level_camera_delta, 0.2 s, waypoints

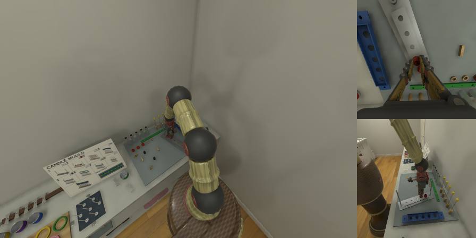R -69 975 623, 0 100 0, -82 0 -58, 19. Base. Camera 1054, 0 76 65, 100 0 0

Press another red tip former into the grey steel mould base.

R500502500500500500492 B500500500
